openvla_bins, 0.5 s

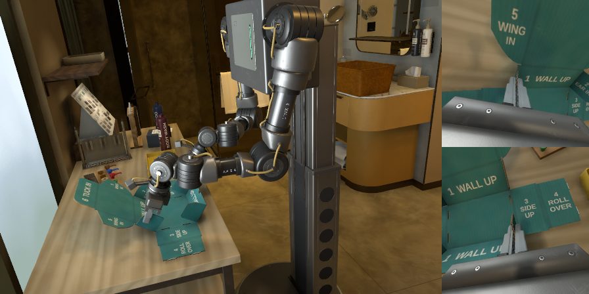R -151 140 1329, -48 86 16, -26 -32 91, 2. L -237 228 1092, -36 82 45, -12 -52 85, 2. Base. Camera 641, -9 -93 -35

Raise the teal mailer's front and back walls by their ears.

116 138 123 144 151 63 0 146 125 126 120 114 197 0 128 128 128
